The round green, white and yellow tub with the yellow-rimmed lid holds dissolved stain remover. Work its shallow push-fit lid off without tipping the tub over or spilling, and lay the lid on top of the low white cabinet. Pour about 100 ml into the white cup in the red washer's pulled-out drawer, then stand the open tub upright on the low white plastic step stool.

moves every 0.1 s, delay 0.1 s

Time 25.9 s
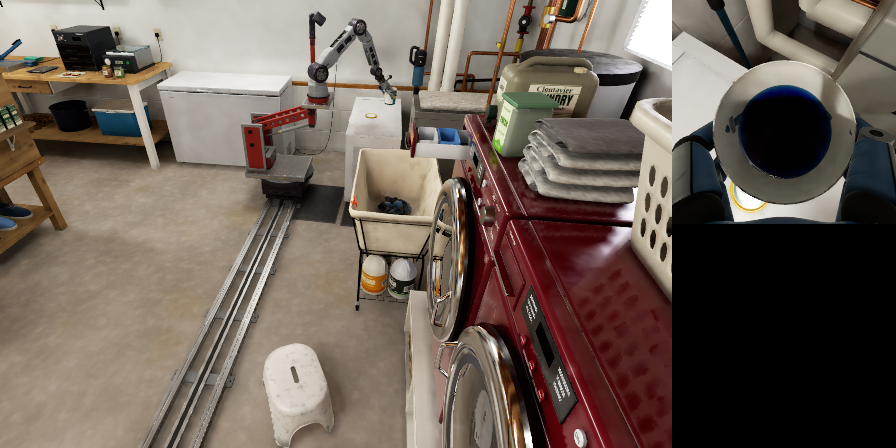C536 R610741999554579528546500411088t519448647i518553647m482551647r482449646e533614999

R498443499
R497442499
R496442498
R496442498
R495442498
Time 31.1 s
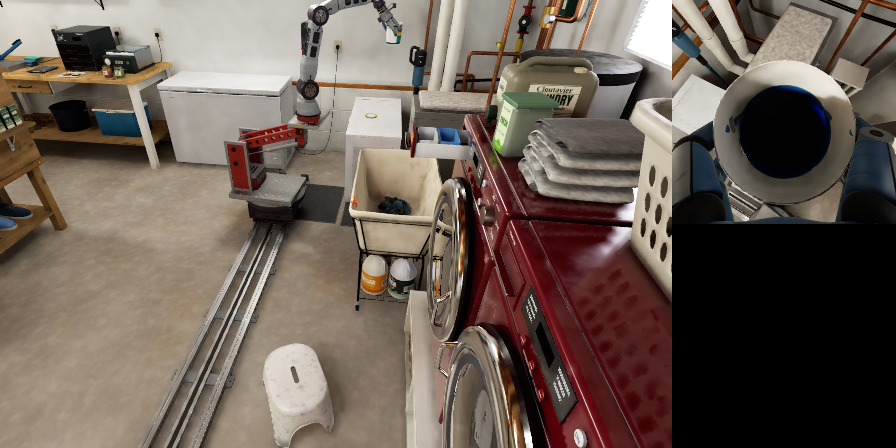C536 R589606936557579521535500406088t519448647i518552647m482551647r482450646e468580891

B509426487
B509425487
B510424487
B512423486
B513422486
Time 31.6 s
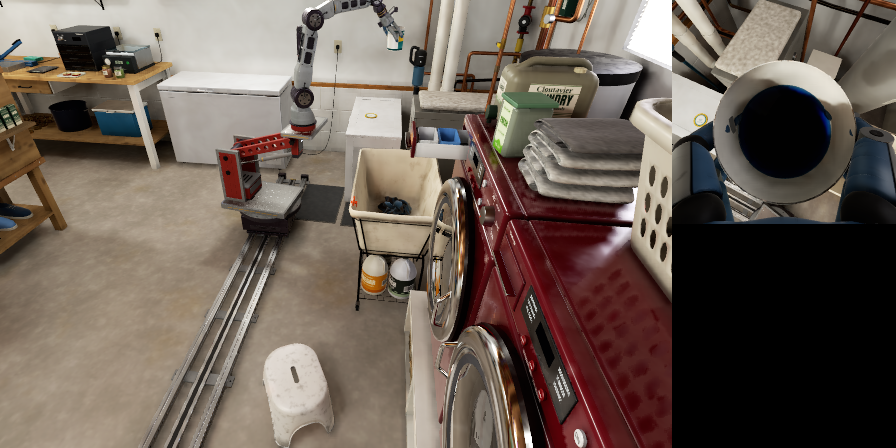C536 R585606887558579518531500405088t519448647i518552647m482551647r482450646e462580847

B513422486
B514422486
B515423486
B515423486
B516423487
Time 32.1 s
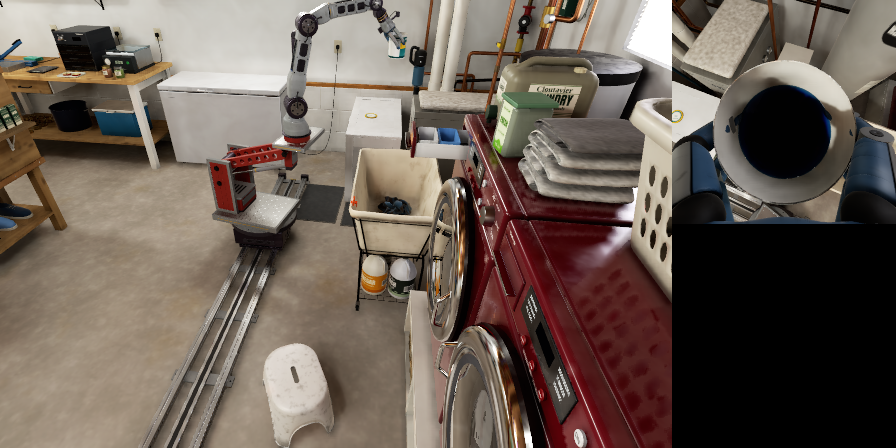C536 R581606835559579515526500403088t519448647i518553647m482551647r482450646e456580801

B518424487
B518425486
B517426486
B518427487
B520428487
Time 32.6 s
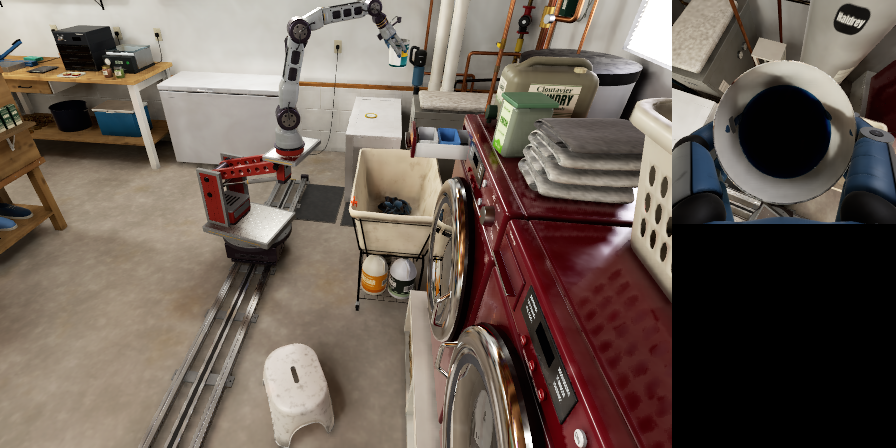C536 R576606783559579513521500402088t519448647i518553647m482551647r482450646e450580757

B520430487
B519432488
B519434488
B520436488
B520438488
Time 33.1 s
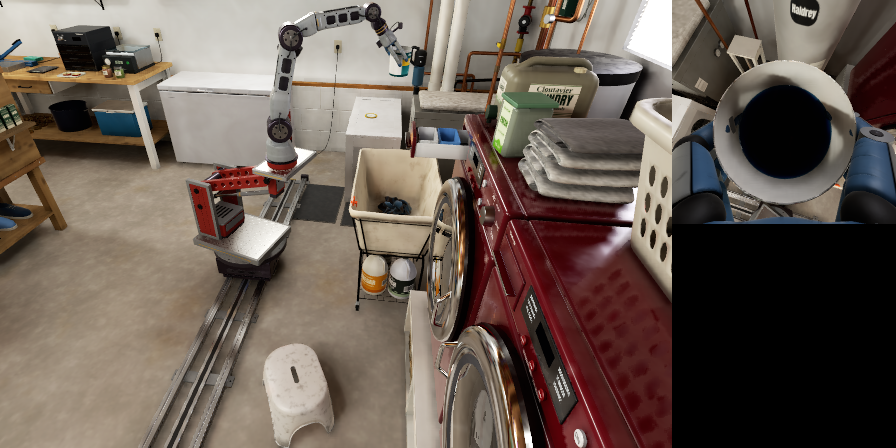C536 R571606736560579510516500401088t519448647i518553647m482551647r482450646e444580715

B519441489
B518444490
B518446490
B518449491
B518452491
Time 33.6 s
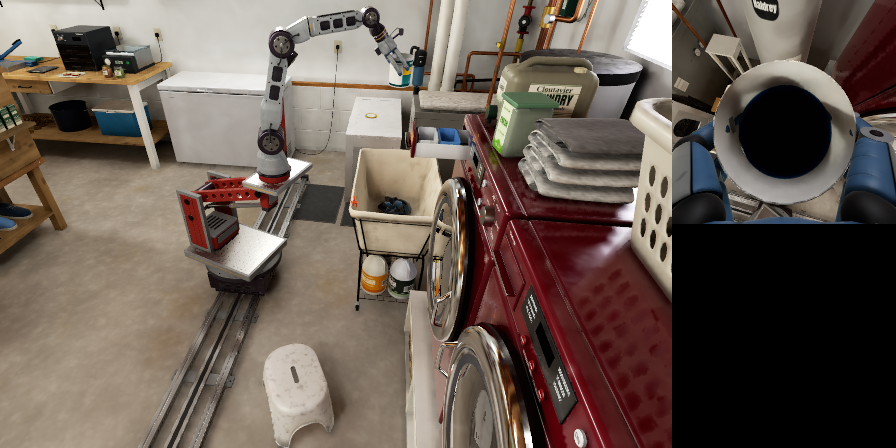C536 R567606696560579507512500401088t519448647i518553647m482551647r482450646e439580680

B517455492
B516457492
B515460492
B514464493
B513468494
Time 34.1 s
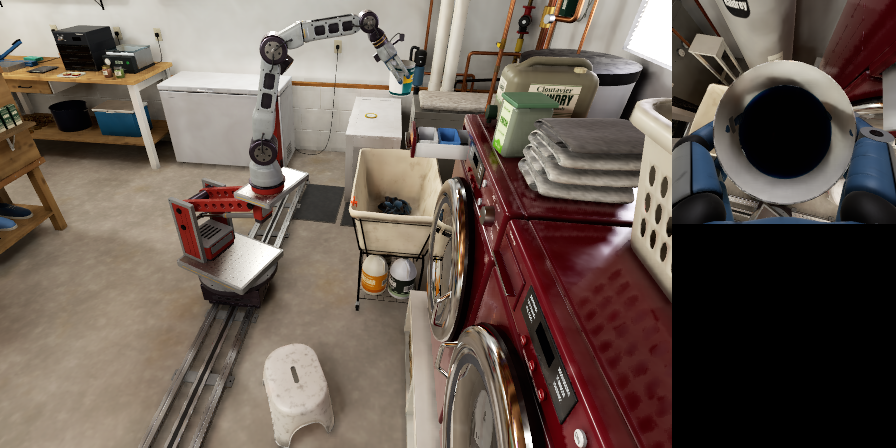C536 R563606664560579506509500400088t519448647i518553647m482551647r482450646e435580652

B512471494
B510474495
B509477496
B508481497
B507484497
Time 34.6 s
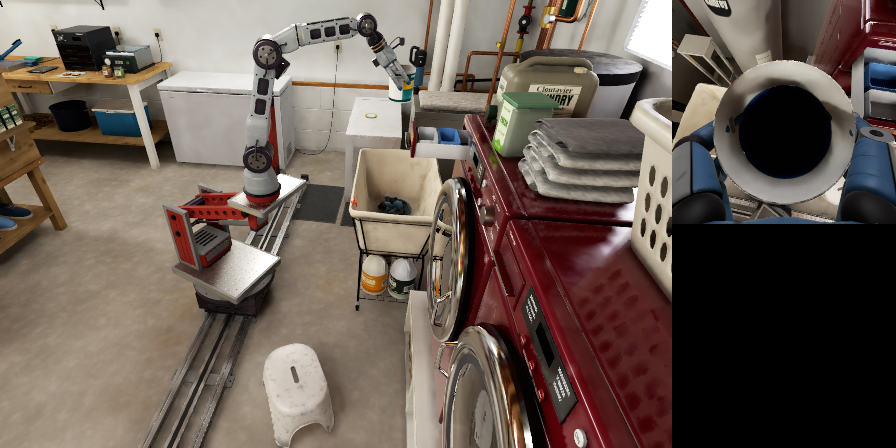C536 R560606644561579504507500400088t519448647i518553647m482551647r482450646e432580634

B505488497
B503491498
B502495499
hold
hold
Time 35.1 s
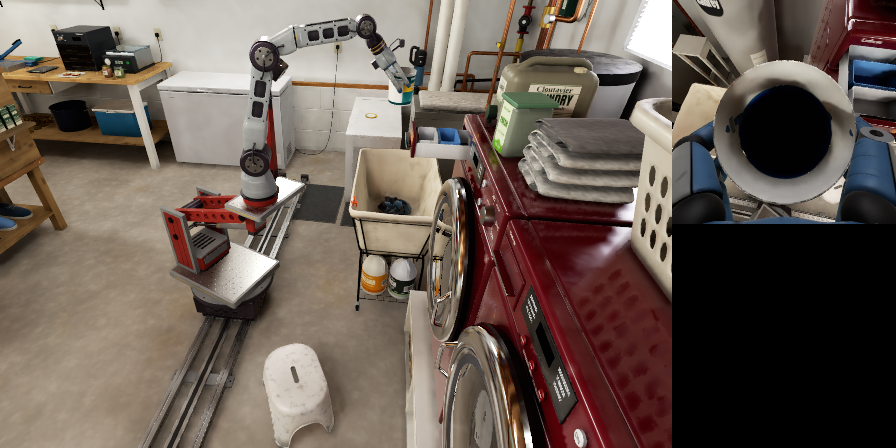C536 R559606636561579504506500400088t519448647i518553647m482551647r482450646e431580627

hold
hold
R500498499500501500500
R501498498501502500500
R504499494503505500500
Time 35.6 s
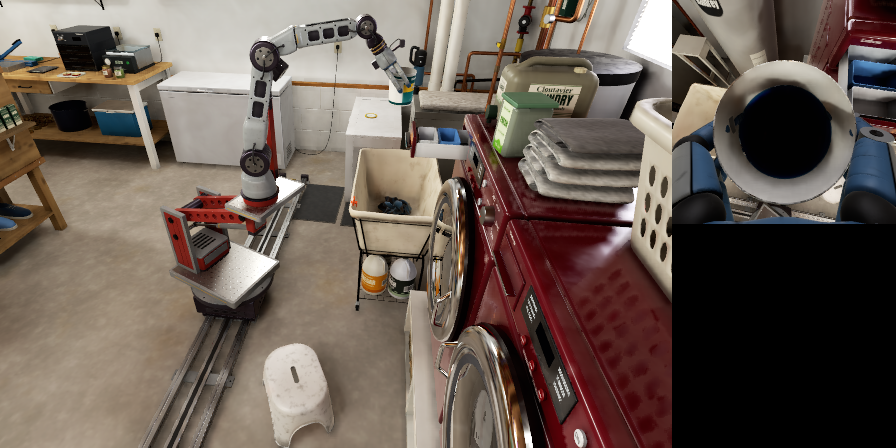C536 R560606636561579504506500400088t519448647i518553647m482551647r482450646e431580627

R508499490506509499500
R511500487508512500500
R513500485509514500500
R514503483509516500500
R514505484509516501500
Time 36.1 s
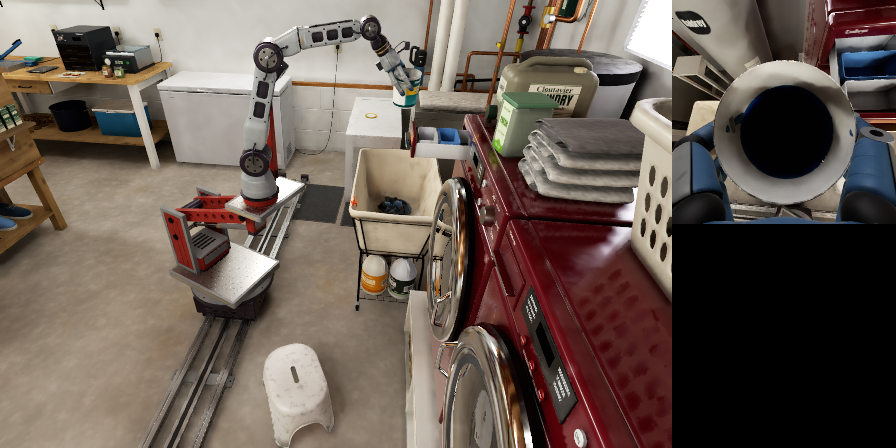C536 R564607630561579502489511401088t519448647i518553647m482551647r482450646e435581627

R515508483510515502500
R515509483510515502500
R515510483510515502500
R515510483510515503500
R515510482510515503500
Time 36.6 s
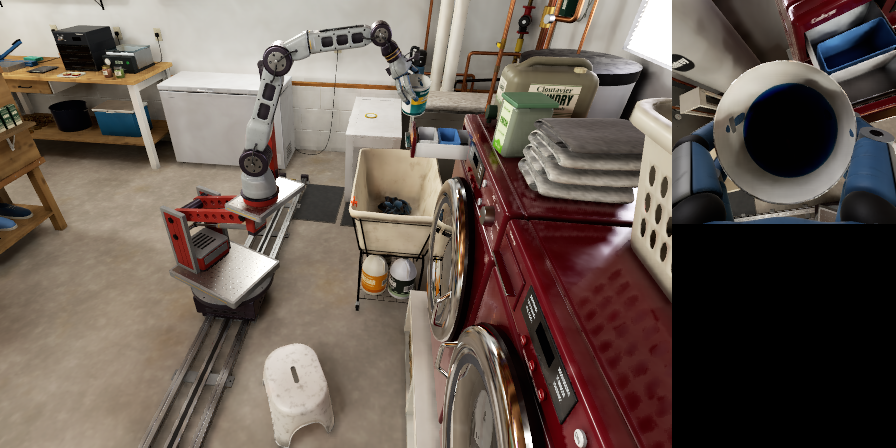C536 R572612622559581500462527412088t519449647i518553647m482551647r482450646e445584625

R514510483510515504500
R514509484510514505500
R514509485509513505500t500531496i501445487m501446486r501552487
R512508486508512504500
R509506490507510504500
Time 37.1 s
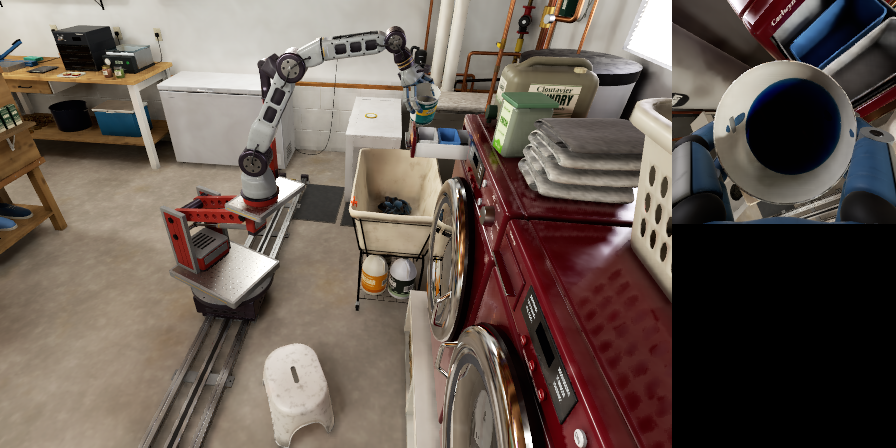C536 R580618613552586500438538431088t519449647i518553647m482551647r482450646e457589621

R506504492506507503500
R504503494504505502500t500537494i500442483m500443483r500556483
R502500497502503501500
R501499500501501501500
hold
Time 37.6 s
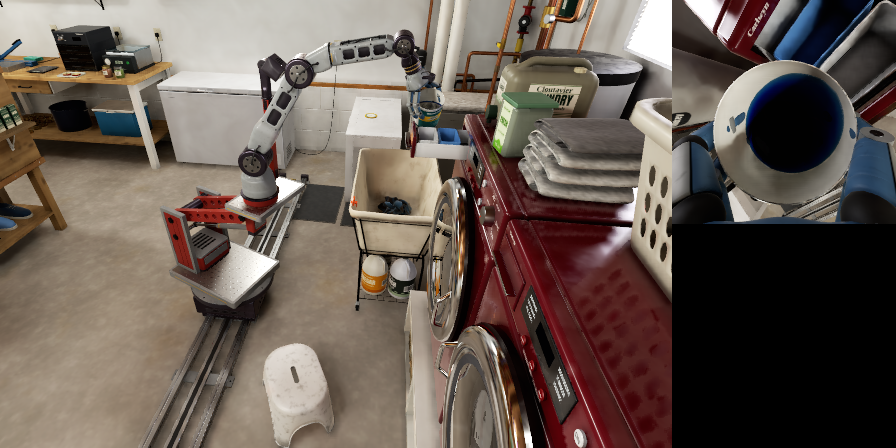C536 R583621609547588502428540443088t519449646i518553647m482551647r482450646e464593619

hold
hold
hold
hold
hold
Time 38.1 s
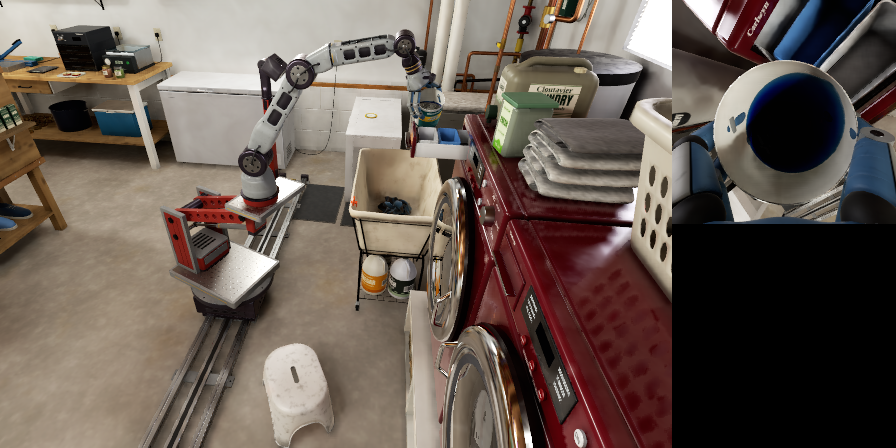C536 R583621609547588502428540443088t519449646i518553647m482551647r482450646e465593619

R499498500501501500500
hold
hold
R500498500
hold
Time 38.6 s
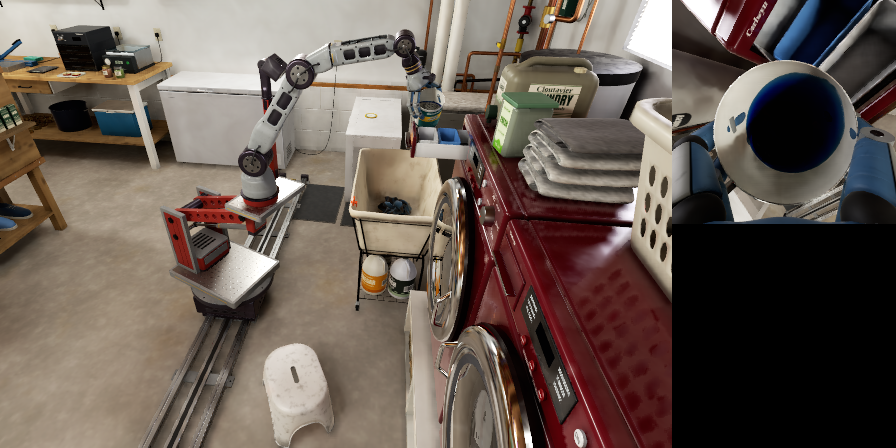C536 R583621609547588503428540444088t519449646i518553647m482551647r482450646e465593619

hold
R499498500
hold
hold
hold
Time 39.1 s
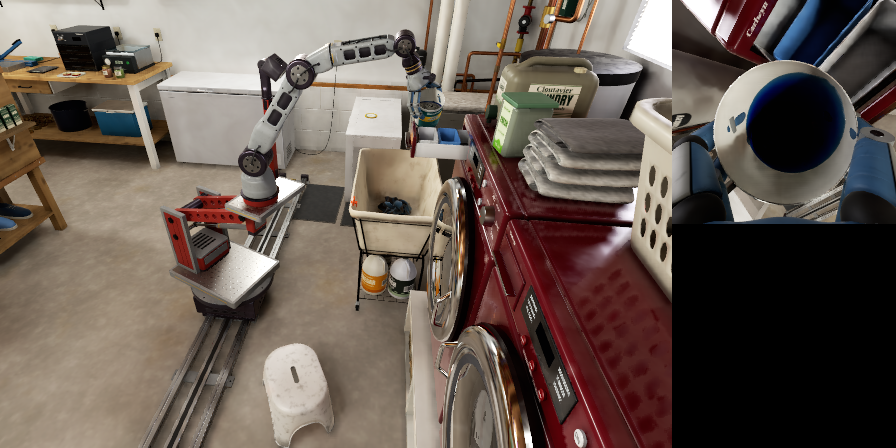C536 R584621609547588503428540444088t519449646i518553647m482551647r482450646e465593619

hold
hold
hold
hold
hold
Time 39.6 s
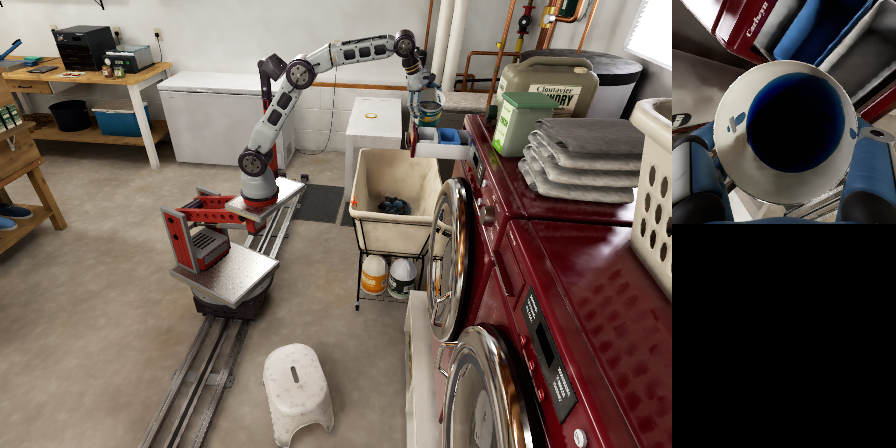C536 R583621609547588503428540444088t519449646i518553647m482551647r482450646e465593619

hold
hold
hold
hold
hold
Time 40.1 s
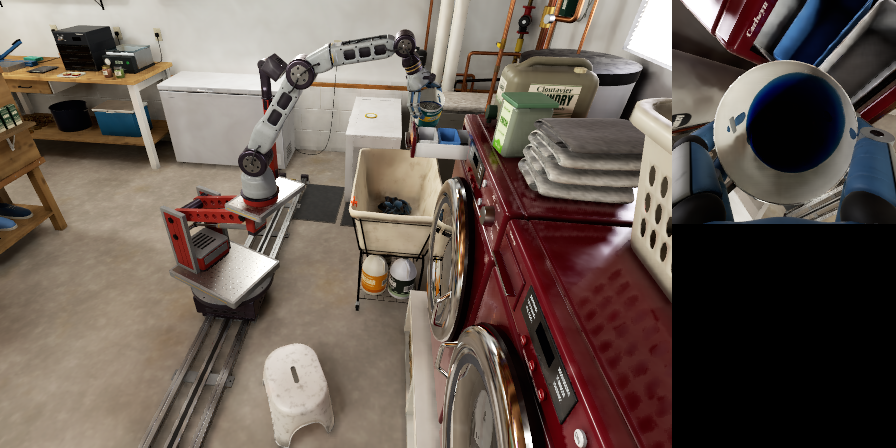C536 R584621609547588503428540444088t519449646i518553647m482551647r482450646e465593619

hold
hold
hold
hold
hold
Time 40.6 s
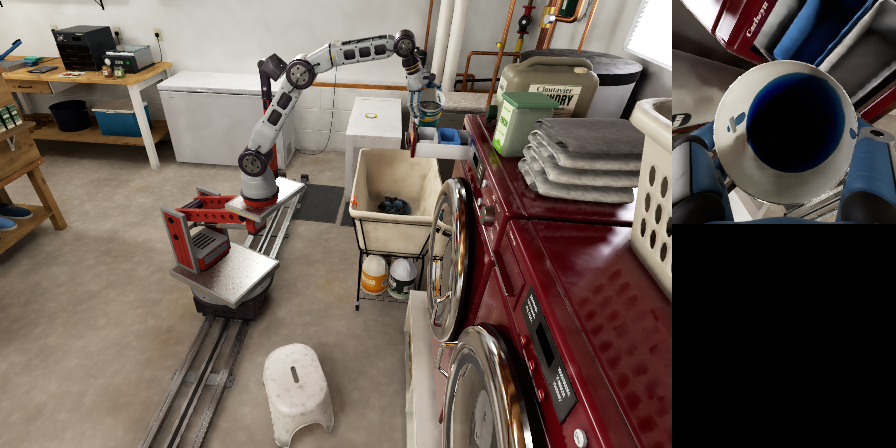C536 R584621609547588503428540444088t519449646i518553647m482551647r482450646e465593619

hold
hold
hold
hold
R499498500501500500500
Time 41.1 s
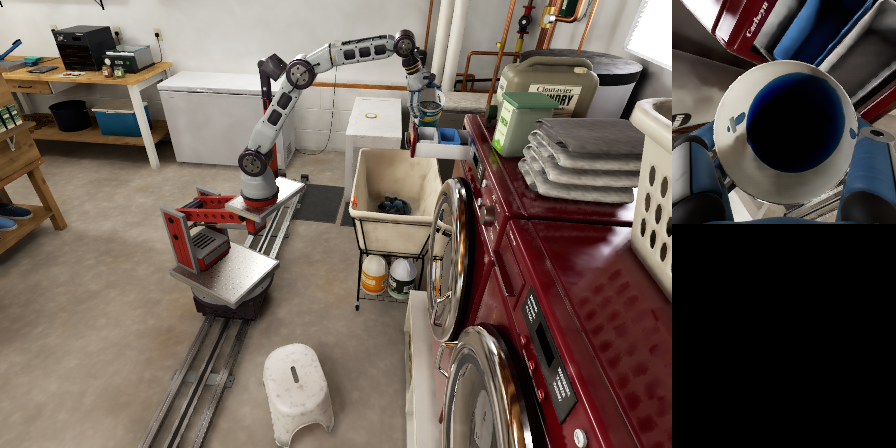C536 R584621609547588503428540444088t519449646i518553647m482551647r482450646e465593619

R499498500503500499500
R499498500507500499500
R499497499509500499500
R500498499509500499500
R499498499508500499500
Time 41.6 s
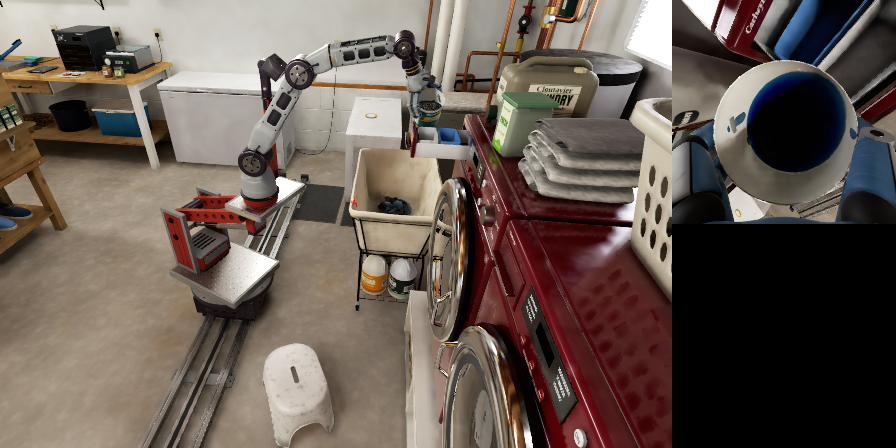C536 R583621609548587510428545447088t519449646i518553647m482551647r482450646e465593617

R499498499507500499500
R499497499505500499500
R500497500503500499500
R500497500502500499500
R499497499502500500500
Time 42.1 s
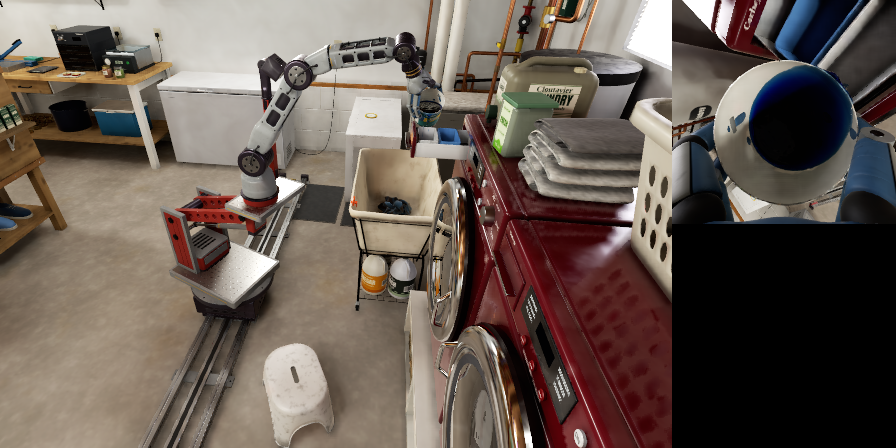C536 R584620609549585519429552452088t519450646i518553647m482551647r482450646e464593615

R499497499503500500500
hold
R499498500502500499500
R499498500503500499500
R499498499503500500500
